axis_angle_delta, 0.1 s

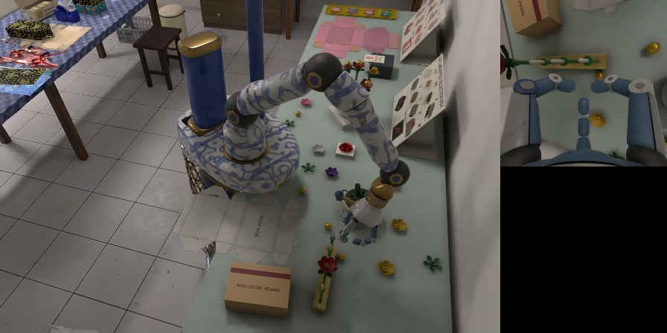R 517 33 119, -8 -46 -88, -3 89 -46, 27, tips 0 -23 132, 18 11 132, -18 11 132. Base. Camera 892 -553 1085, -59 40 -70, 60 80 -5

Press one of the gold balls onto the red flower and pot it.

position: -0.5 1.7 -4.3; rotation: -0.73 0.16 0.66 4.9; gripper: 2.7; thumb: 0.0 0.0 0.0; index: 0.1 0.0 0.1; middle: -0.1 0.1 0.1
